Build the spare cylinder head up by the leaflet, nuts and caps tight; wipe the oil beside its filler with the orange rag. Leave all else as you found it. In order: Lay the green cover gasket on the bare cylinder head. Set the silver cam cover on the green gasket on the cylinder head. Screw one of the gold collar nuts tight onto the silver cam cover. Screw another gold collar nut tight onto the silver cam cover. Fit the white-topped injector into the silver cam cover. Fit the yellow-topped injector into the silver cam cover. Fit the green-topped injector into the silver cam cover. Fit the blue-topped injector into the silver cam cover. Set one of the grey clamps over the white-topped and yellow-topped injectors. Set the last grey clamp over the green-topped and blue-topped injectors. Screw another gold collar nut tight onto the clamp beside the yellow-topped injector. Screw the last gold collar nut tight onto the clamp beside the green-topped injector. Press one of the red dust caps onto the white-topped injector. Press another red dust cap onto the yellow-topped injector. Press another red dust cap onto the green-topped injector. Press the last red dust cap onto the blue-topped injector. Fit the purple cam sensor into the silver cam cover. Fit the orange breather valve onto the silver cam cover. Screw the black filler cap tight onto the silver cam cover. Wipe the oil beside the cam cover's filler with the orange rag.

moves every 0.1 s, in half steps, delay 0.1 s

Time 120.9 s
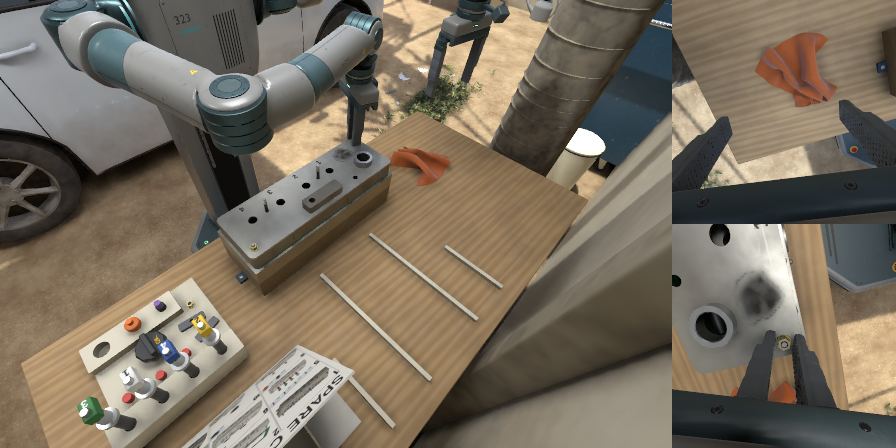C552 R512636422500600500462500593021e458573356 L576614453500600500417500445128e558561535

hold
R498498500
R498498500500504500500
R498498500500538500500
R498498500498580500500
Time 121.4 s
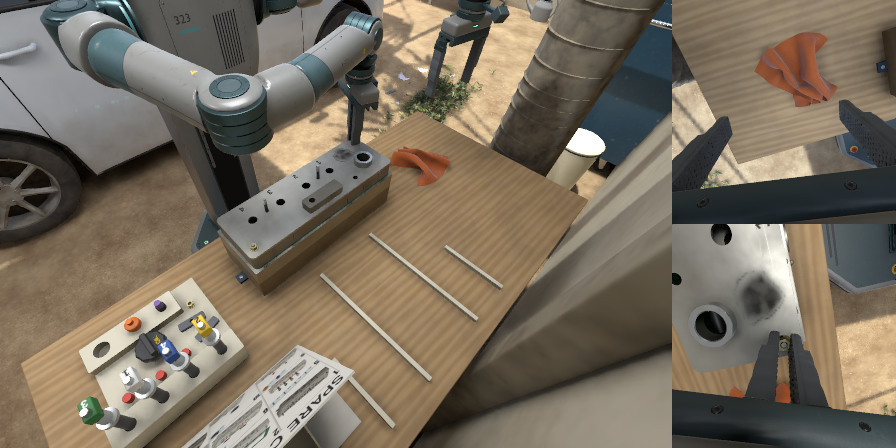C552 R512636422500600500463500593012e458573356 L576614453500600500417500445128e558561535

R498498500498618500500
R498498500498634500500e502500504
R498498500498640500500
R498498500498642500500
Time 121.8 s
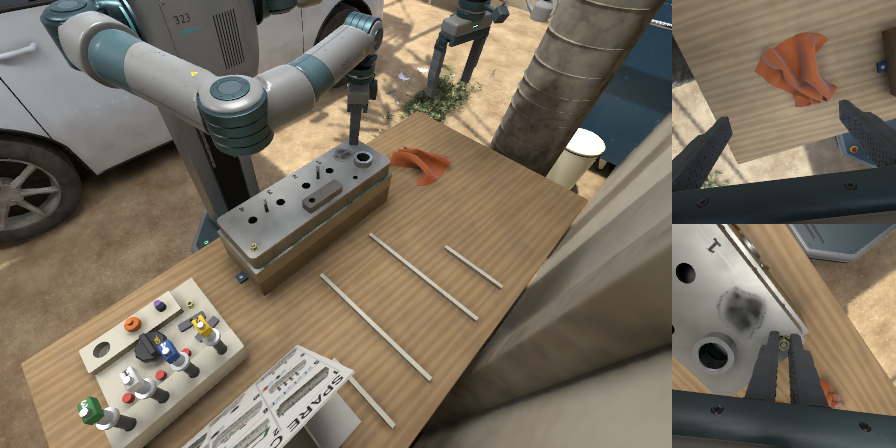C552 R512636422499600500524500597012e458574357 L576614453500600500417500445128e558560535

R498498500498644500500
R498498498498644500500
R498498498498644500500e502504502
R498498498498644500500
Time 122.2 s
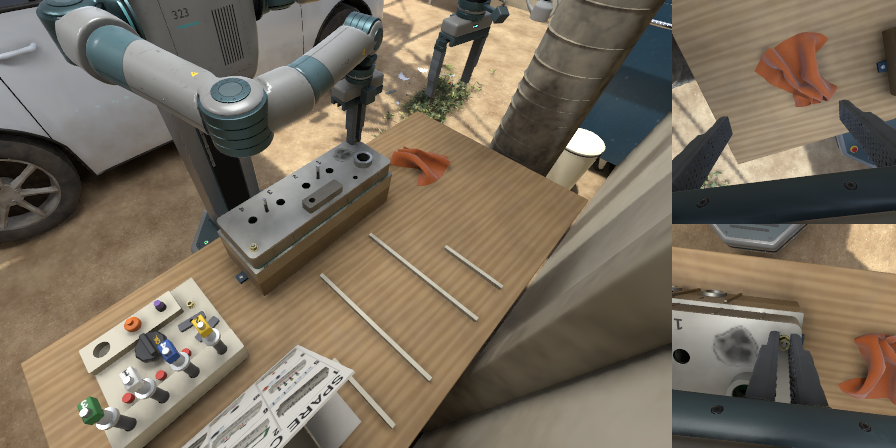C552 R512636422500600501586500550012e458575357 L576614453500600500417500445128e558560535

R498498498498644500500
R498498498498644500500
R496498498498644500500e504502504
R496498498498644500500
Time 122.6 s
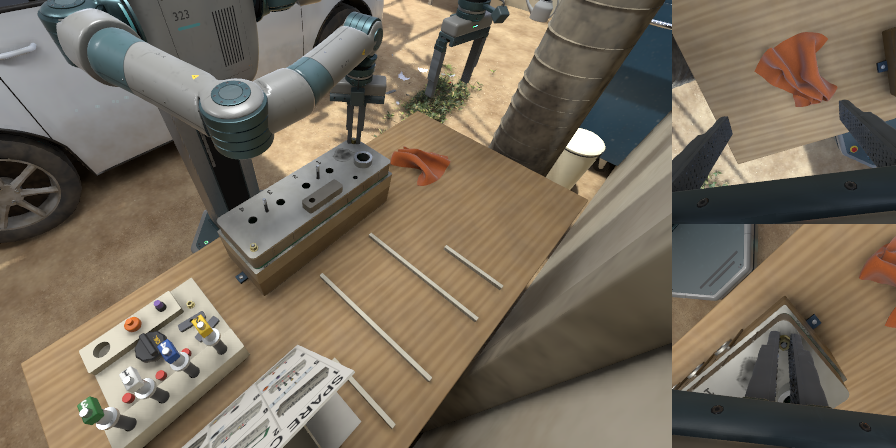C552 R512636422500600501596500472012e458576357 L576614453500600500417500445128e558560535

R496498498498644502500
R496498498498644502500
R496498500498644502500
R496498500498642500500
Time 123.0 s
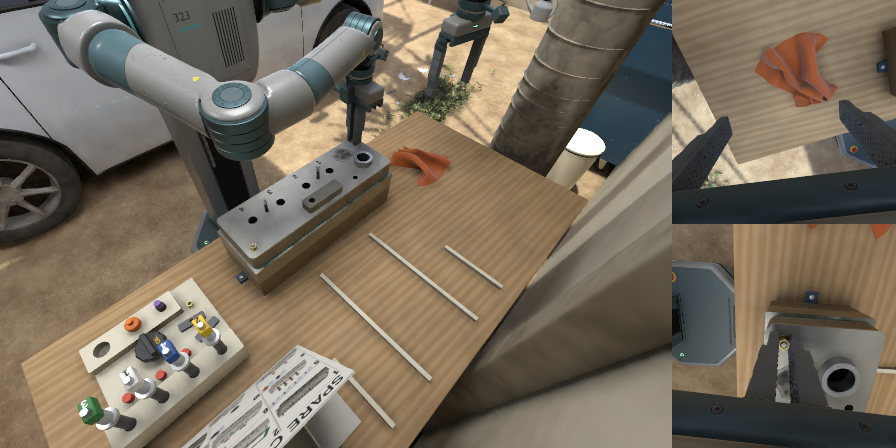C552 R512636422500600500546500411012e458577357 L576614453500600500417500445128e558561535

R496498500498642500500
R496498500500642500500e502504502
R496498500500644500500
R496498500500644500500
